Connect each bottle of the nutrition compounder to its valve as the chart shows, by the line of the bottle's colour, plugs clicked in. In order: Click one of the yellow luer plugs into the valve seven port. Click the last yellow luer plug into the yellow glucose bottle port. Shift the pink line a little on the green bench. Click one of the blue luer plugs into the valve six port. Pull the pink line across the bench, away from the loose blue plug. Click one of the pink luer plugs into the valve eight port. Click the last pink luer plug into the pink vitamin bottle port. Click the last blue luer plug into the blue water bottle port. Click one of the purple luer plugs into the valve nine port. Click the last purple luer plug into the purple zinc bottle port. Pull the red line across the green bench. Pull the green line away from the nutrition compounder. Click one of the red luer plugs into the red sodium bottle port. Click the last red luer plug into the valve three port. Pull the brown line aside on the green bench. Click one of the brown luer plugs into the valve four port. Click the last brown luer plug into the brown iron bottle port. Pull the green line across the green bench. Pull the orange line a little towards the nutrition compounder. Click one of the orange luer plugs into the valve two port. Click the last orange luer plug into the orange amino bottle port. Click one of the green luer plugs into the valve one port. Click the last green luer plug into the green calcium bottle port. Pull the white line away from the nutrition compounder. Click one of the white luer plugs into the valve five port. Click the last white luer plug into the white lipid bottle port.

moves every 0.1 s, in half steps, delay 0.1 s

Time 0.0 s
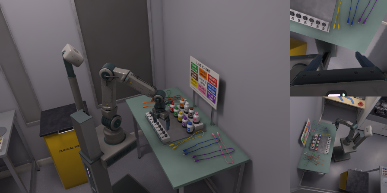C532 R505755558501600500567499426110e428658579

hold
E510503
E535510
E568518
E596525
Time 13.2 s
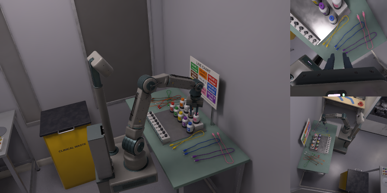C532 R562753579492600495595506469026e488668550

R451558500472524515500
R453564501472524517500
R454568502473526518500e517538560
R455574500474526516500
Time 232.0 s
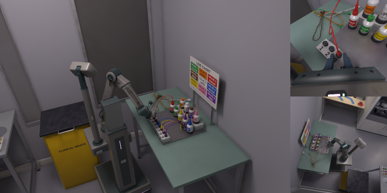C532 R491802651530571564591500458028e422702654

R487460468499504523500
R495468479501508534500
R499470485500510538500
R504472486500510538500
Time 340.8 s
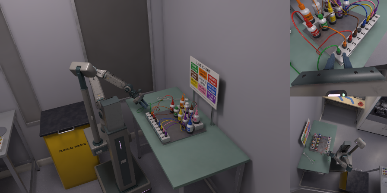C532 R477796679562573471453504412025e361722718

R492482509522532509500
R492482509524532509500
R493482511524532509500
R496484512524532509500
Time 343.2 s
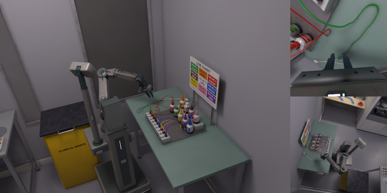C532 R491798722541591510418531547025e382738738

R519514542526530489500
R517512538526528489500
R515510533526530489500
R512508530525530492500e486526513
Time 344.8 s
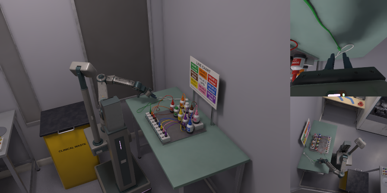C532 R499811740568571518474500597025e373757747

R500502500
hold
hold
R521512506502494499497
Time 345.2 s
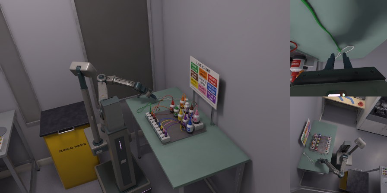C532 R499812739568571518474500597025e373757747

R540526512502488499500
R554532516500484500500e563522517
R550528517500484500500e564526514
R542524513500488500500e556524510
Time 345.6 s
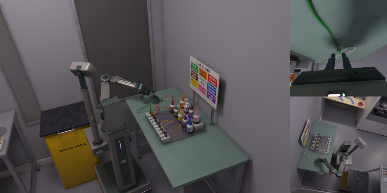C532 R507817742567571524466500594022e382760749

R532520508500492500500
R518520504
R510520503502498499500
R503518503
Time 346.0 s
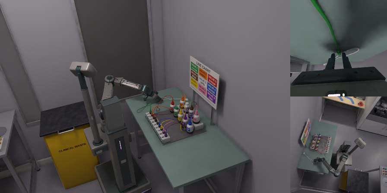C532 R513822743565571527462500592022e391764751

R500512500500500500494
R499508498
hold
hold
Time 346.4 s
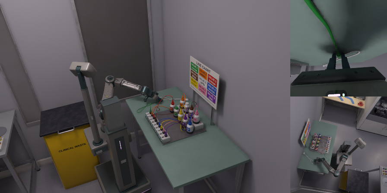C532 R513824744566570528461500592016e391765751

hold
hold
R500504500500500500484
R500502500
hold
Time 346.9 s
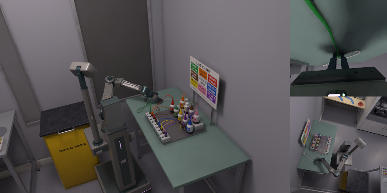C532 R514824743566570528461500592013e391765752

hold
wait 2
R500492500494494500500
R500480500485490499500
R501464496476484498500e493492498
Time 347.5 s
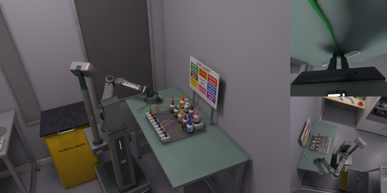C532 R514823743565571527459503591012e391765751

R501456491471480495500e497492497
R504454486467476496500e499492498
R505454484467476496500e506494498
R506454479467476496500
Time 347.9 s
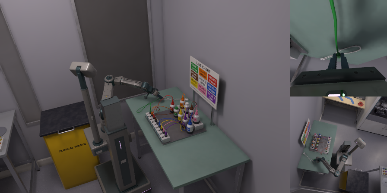C532 R514814741563574521446523581012e391763751

R508454474469476496500
R509454471469476496500
R510452467469476496500
R509452465469474496500e515488495
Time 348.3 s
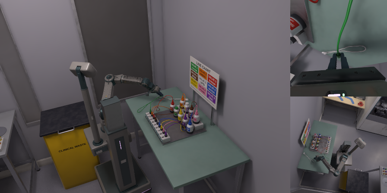C532 R516803735563577514434543561012e393760750

R512450460469474496500e517486494
R513450458469474496500e519484494
R514448455469474496500
R515448451469472496500
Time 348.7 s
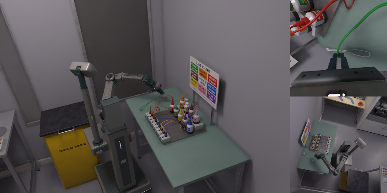C532 R518794728563577509427555539012e396757749

R516446448469472496500
R517444444471472495500e528470482
R519446443472472497500e530470482
R520444440473472496500e532464476
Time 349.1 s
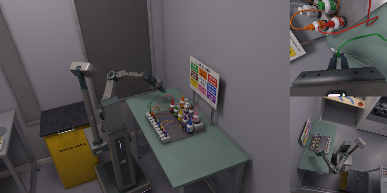C532 R521783717564577505423563511012e401751745

R522444440473472494500e532460475
R522444440473470494500e530460471
R524446441473470494500e533460468
R524448441475468494500e533460466
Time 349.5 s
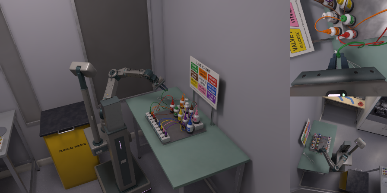C532 R526771704565576504426565482012e407743740

R525450443475468494500
R524456445475468494500
R525462449475468494500
R524466452477468493500
